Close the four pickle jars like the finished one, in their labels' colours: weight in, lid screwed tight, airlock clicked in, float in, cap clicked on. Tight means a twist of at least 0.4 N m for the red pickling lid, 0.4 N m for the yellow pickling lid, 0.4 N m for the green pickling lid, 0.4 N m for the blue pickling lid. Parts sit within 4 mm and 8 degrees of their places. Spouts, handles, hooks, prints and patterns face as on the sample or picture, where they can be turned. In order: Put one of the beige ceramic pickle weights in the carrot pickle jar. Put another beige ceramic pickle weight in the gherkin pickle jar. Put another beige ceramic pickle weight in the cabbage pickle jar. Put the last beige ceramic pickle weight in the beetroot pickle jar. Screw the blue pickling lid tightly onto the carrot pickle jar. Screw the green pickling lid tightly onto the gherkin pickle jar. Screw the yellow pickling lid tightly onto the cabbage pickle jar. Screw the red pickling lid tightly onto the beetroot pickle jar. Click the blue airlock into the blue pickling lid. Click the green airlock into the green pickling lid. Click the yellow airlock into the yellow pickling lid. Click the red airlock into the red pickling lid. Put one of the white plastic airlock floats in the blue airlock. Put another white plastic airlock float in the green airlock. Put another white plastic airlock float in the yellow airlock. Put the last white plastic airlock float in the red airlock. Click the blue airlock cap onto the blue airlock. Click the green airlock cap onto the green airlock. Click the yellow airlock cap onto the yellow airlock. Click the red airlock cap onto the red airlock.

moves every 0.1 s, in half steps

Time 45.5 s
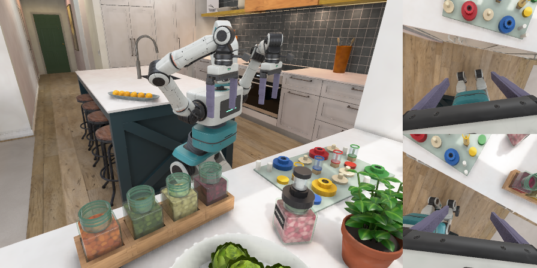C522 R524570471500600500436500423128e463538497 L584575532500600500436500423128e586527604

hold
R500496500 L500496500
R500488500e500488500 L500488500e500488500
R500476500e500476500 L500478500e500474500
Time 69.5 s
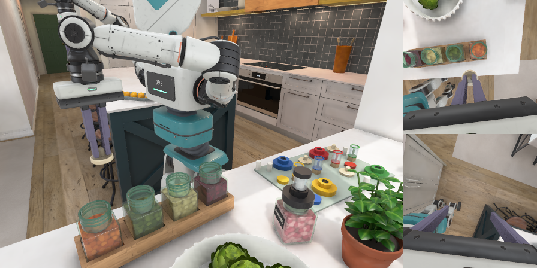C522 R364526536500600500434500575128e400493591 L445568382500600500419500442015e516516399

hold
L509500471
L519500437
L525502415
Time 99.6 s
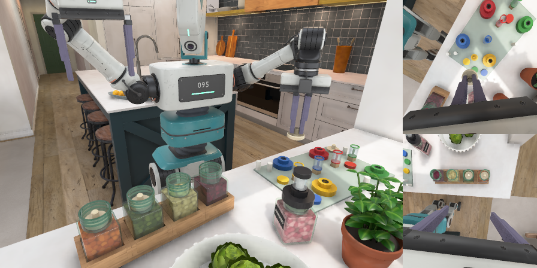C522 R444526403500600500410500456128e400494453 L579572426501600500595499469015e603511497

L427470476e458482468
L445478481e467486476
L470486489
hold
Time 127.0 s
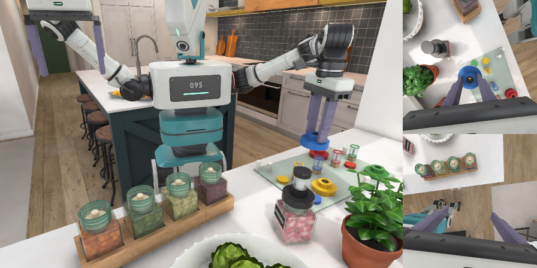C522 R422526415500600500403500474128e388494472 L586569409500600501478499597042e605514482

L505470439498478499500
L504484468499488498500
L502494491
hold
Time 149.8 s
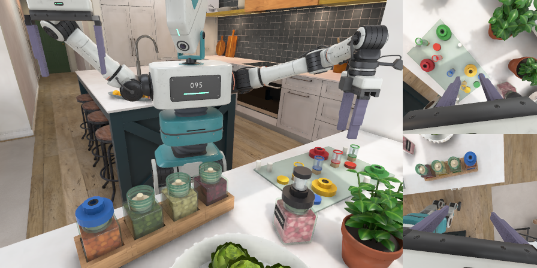C522 R423526414500600500404500474128e388494471 L614571421500600500491500400057e618526494

L566500532500398500500
L566506530500394500500
L566514530500392500500
L561522529502392499500
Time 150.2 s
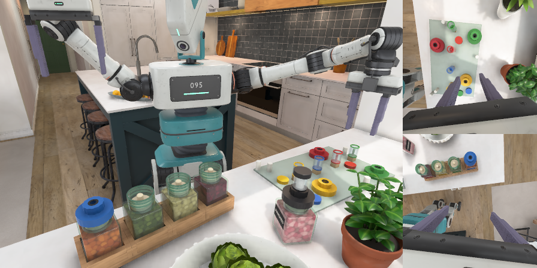C522 R423526414500600500404500474128e388494471 L631572429500600500572500431057e621527500

L559532528502394499500
L555540527500396500500
L551544528500398500500e513516526
L548548527499400498500e512516524
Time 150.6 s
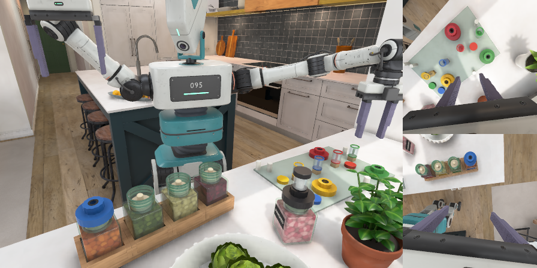C522 R423526414500600500404500474128e388494471 L644581435499600500600501504057e624531505

L548548525499406498500e510518524
L548550525500412500500e509518518
L548550527500420500500
L546550527500428500500
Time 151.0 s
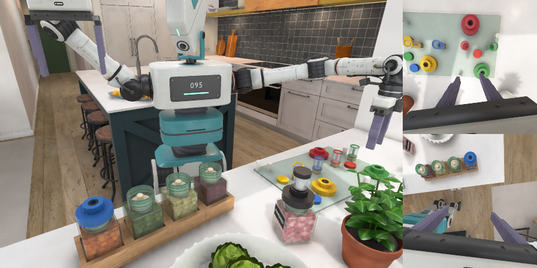C522 R423526414500600500404500474128e388494471 L653590440499600500579501561057e626535510

L543546522500442500500
L538540519502456499500
L529530515501476498500
L520520511499494498500
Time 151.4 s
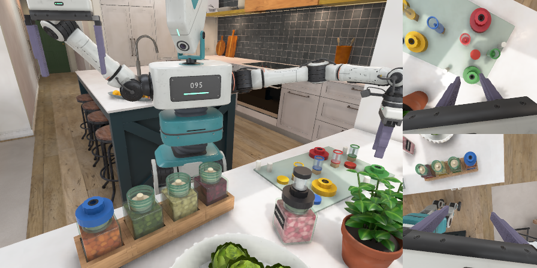C522 R423526414500600500404500474128e388494471 L663601445500600500548500588057e627539511

L510510506
hold
hold
hold
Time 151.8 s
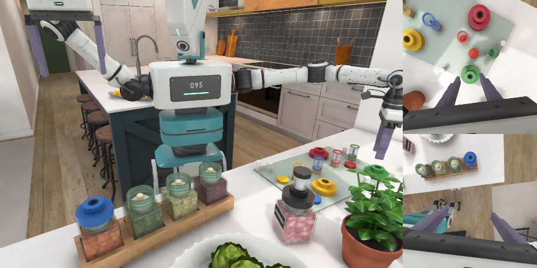C522 R423526414500600500404500474128e388494471 L664602446500600500548500587057e627539511

hold
L511526495
L518554491
L513564493
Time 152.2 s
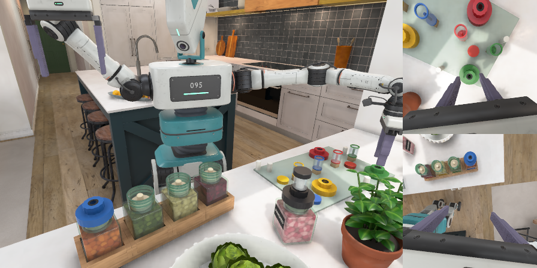C522 R423526414500600500404500474128e389494471 L666610445500600500548500587057e627541509

L505556497
L502538499
L500522500
hold
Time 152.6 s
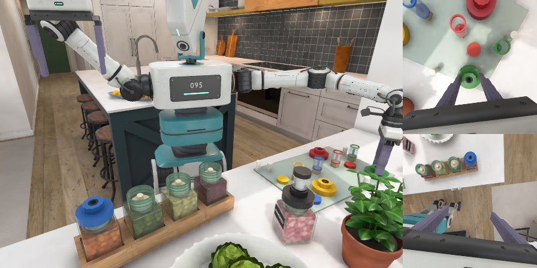C522 R423526414500600500404500474128e389494471 L667617444500600500549500587057e627544508

hold
L500500500
L500500500500500500478
hold
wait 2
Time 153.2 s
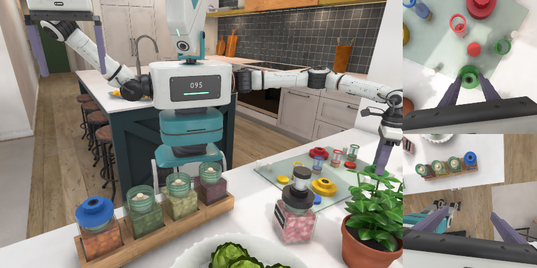C522 R423526414500600500404500474128e389494471 L667617444500600500549500587053e627544508

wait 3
L500500500500500500494
hold
hold
L500472500
L500442500500498500500
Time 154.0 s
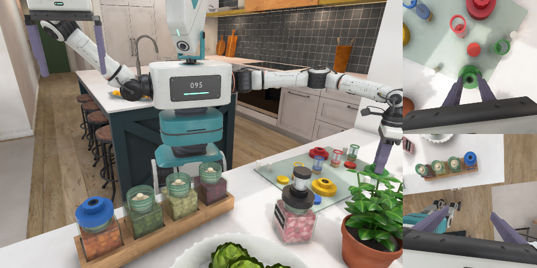C522 R423526414500600500404500474128e388494471 L667615444500600500549500587040e627544508

L498416499500494500500
L489406499502486499500e493462496
L463416493502470499500
L435432488500454500500
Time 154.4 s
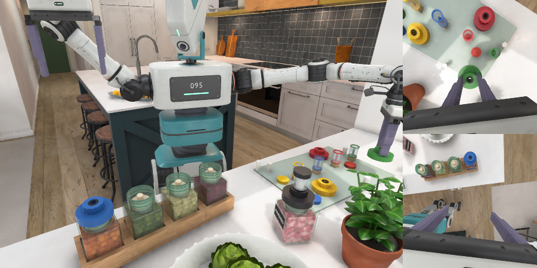C522 R423526414500600500404500474128e389494471 L665598444500600500541500591040e626537509

L418442488501442502500
L414446487501436502500
L411450484501430502500
L409450485501426502500
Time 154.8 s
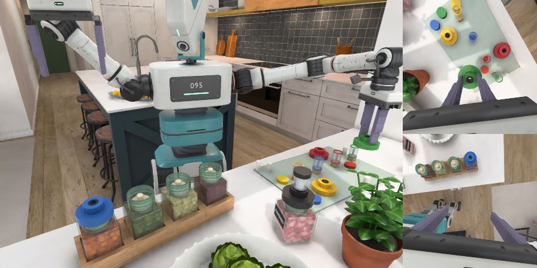C522 R423526414500600500404500474128e389494471 L647585441501600500497500600040e626533512

L409450485501426502500e492472492
L411450484501428502500e489468488
L412450486501432502500e487468483
L416452487501436502500
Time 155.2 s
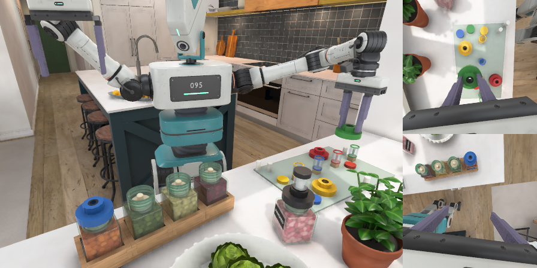C522 R423526414500600500404500474128e389494471 L625573438501600500440501580040e624527510

L429458488501444502500
L444468490501456502500e486472485
L470482496501474502500e490478494
L491494498
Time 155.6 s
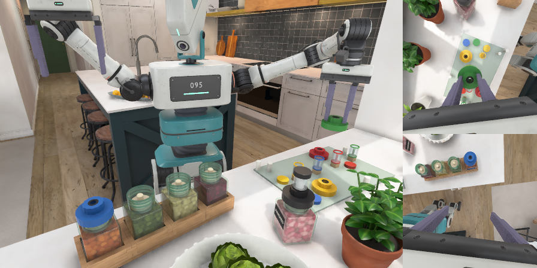C522 R422526414500600500404500474128e388493471 L612566436500600500417500556040e621521507

hold
hold
hold
B500500496
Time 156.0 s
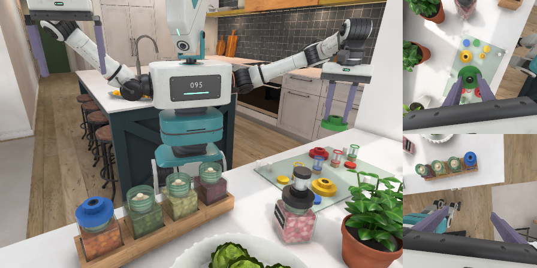C522 R423526414500600500404500474128e388493471 L612566436500600500417500556040e621521507

B500500488
B500500480
R498500501 B500500472
L498500499 B500500464
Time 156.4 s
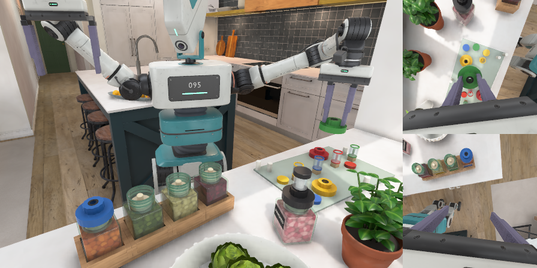C522 R418526417500600500402500478128e386493477 L609566431500600500419500559040e620521500

R498500501 B500500457
B500500450
R498500501 B500500444
B500500438
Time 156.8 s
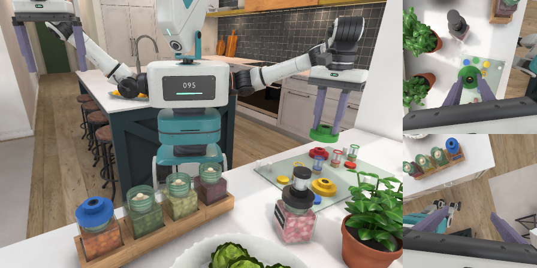C522 R401526431500600500400500494128e380494494 L592566412500600500430500572040e615521480

B500500433
L498500499 B500500429
B500500426
B500500423
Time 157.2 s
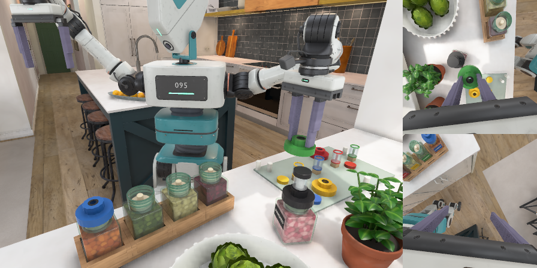C522 R384526452500600500401500516128e376494518 L565566393500600500448500585040e603521454

R499500502 L500498500 B500500421
B500500419
B500500419
B500500420
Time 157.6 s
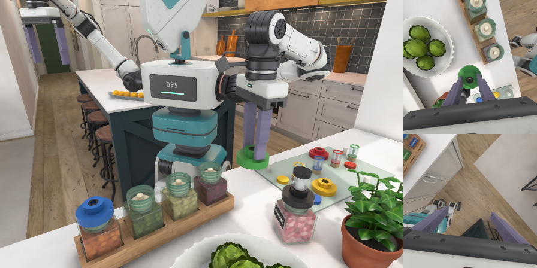C522 R371526477500600500407500537128e379494547 L535566380500600500467500594040e582521428

B500500421
B500500423
B500500426
B500500430
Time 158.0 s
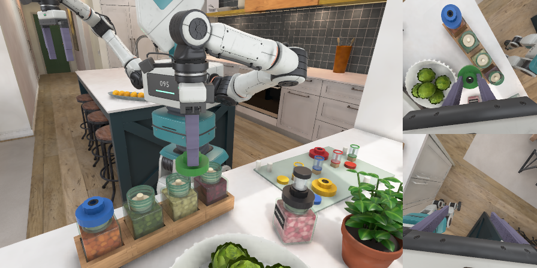C522 R363526511500600500420500561128e388494573 L496566373500600500494500600040e557520409

B500500435
R501500498 L502500499 B500500440
B500500445
B500500452
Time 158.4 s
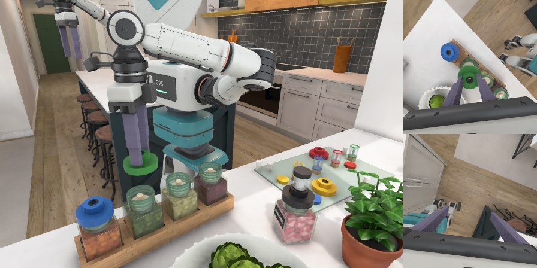C522 R363526532500600500432500573128e399494591 L470566374500600500511500599040e535521398

B500500459
L502500499 B500500467
B500500474
L502500499 B500500482
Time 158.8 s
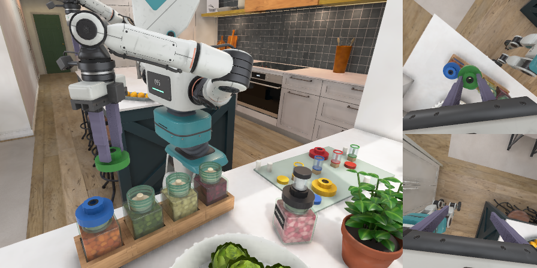C522 R366526548500600500442500581128e407494600 L452566378500600500523500597040e522521394

R499500498 L502500499 B500500490
hold
hold
L522512496498500501500
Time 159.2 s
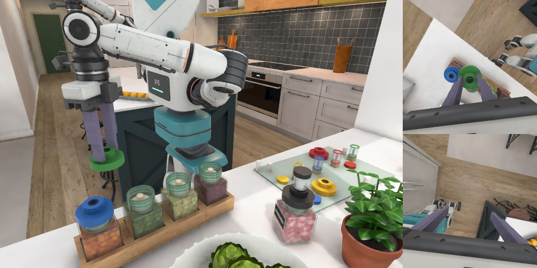C522 R366526550500600500443500582128e409494601 L450566378500600500525500597040e520521394

L546524492
L563534488498500501500
L571542486496500501500
L563548488
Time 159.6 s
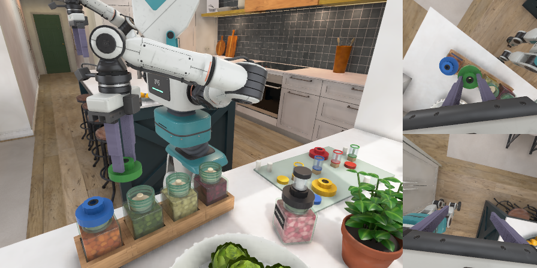C522 R366526550500600500443500582128e409494601 L462573376499600497525503597040e533529393

R501500502 L547550492498500501500
L526544495498500499500
L508534498496500499500
L499520498
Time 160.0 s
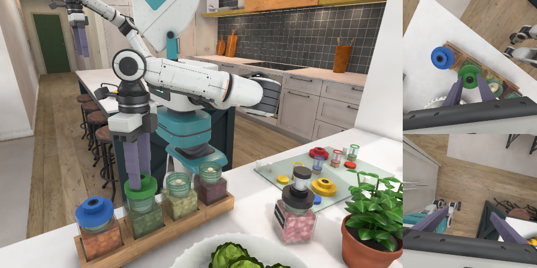C522 R366526551500600500443500582128e409494602 L469583374499600495525505597040e540536394

L498508499
L499502498
L499502496
L499502496502500499500
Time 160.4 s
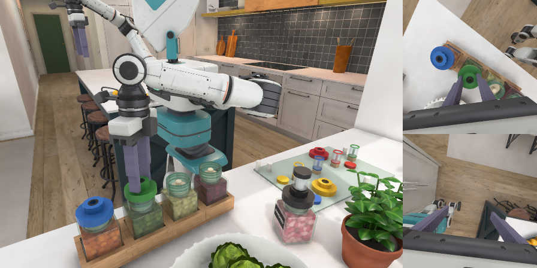C522 R366526551500600500443500582128e409494602 L468584374499600495525505597040e540536393

L499504498504500499500
L500504500506500498500
L500504500508500498500
hold
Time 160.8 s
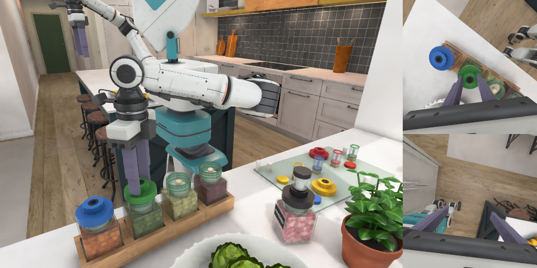C522 R366526551500600500443500582128e409494602 L468585373500600499525501597040e539536393

L500500500502500499500
hold
hold
L500506500
L500510500500508500500
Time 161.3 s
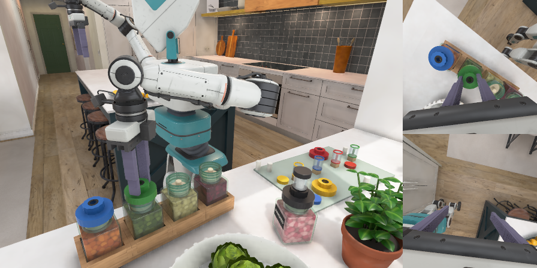C522 R366526551500600500443500582128e409494602 L468586373500600500525500597041e539536393

L500508500500544500500
L500506500501582502500e502498501
L500506500501600502500
L500504500501602502500
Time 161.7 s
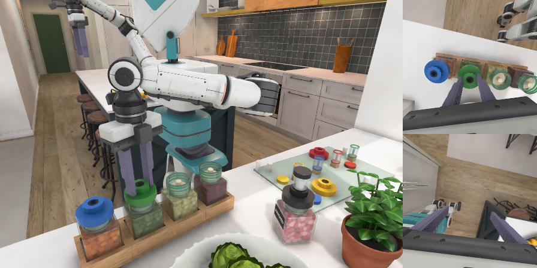C522 R366526551500600500443500582128e409494602 L468586373501600499570500572039e539535393

L500504500502604501500
L502504499502604501500
L502504499502604501500
L502504499502604499500e500500500
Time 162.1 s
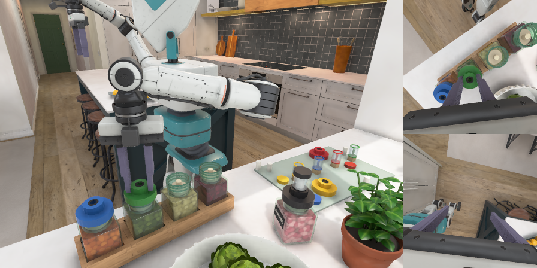C522 R366526551500600500443500582128e409494602 L468586373500600499600500502039e539537393

L502504501502602499500
L502502501502602499500
L504502501502604499500
L504502499502604499500e500500500
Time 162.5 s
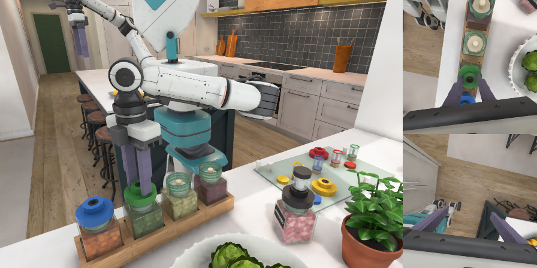C522 R366526551500600500443500582128e409494601 L468586373500600499578500438039e539537393

L504502499502602499500
L504502499500602500500
L504502499500602500500
L504502499499602498500e502496501
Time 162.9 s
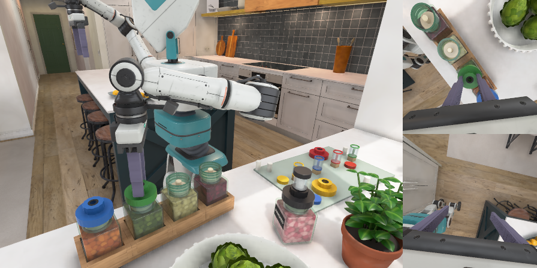C522 R366526551500600500443500582128e409494601 L468587374499600500512500401039e539538393

L504502499499602498500
L504500499500602500500
L503500497500602500500
L503500497500602500500
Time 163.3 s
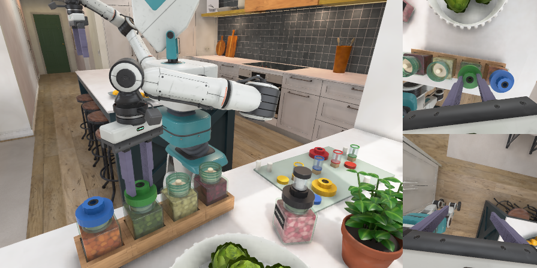C522 R366526551500600500443500582128e409494602 L468587374499600501431500428039e539538393

L503500497498602501500
L501500498498604499500e498494501
L501500498498604501500
L501500498498602501500
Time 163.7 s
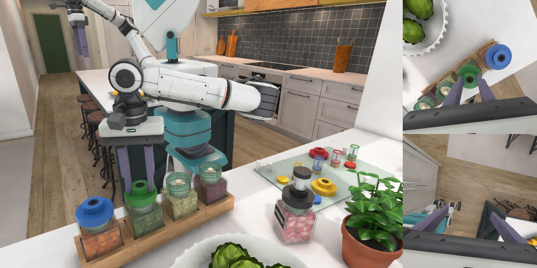C522 R366526551500600500443500582128e409494602 L468587374500600501400500498039e539538393

L501500498498602501500
L501500498498602501500
L501498498498602501500
L499498498498596501500e502496501
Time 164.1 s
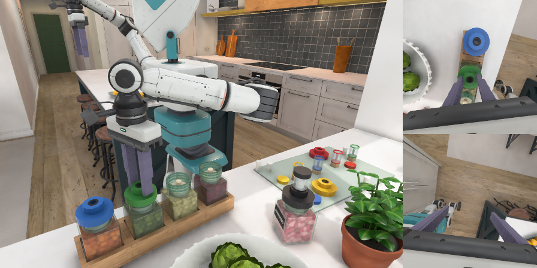C522 R366526551500600500443500582128e409494602 L468587374500600501428500569039e538539392

L499498498500560500500
hold
hold
hold
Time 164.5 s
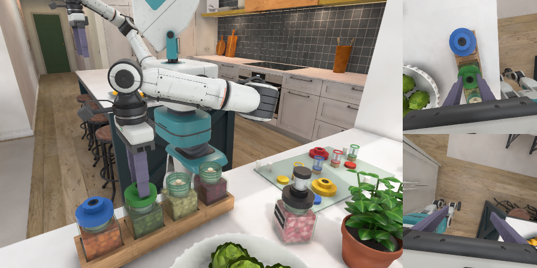C522 R366526551500600500443500582128e409494602 L468587374501600501448500585039e538538392

L499498498499500502514
hold
L499498498500500500500
hold
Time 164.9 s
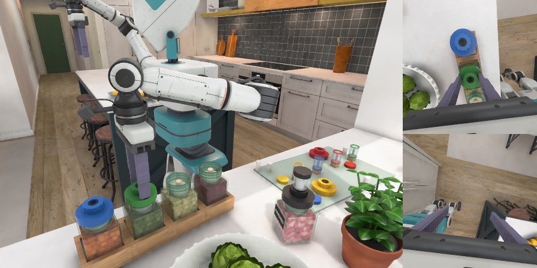C522 R366526551500600500443500582128e409493602 L468587373500600500448500585053e538538392

L501502502500476500500
L501502502500434500500
R500500500 L500500500500406500500
L500500500500398500500
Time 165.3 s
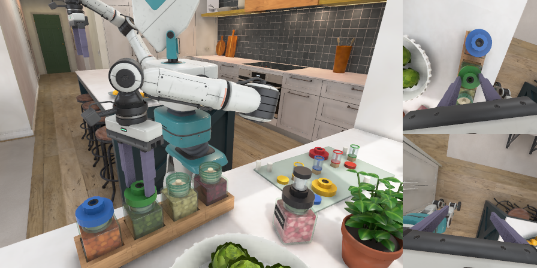C522 R366526551500600500443500582128e409494602 L468587373500600500412500548053e538538392

L500500500500396500500
L500500500500396500500e501492502
L500500500500398500500
L500500500500398500500
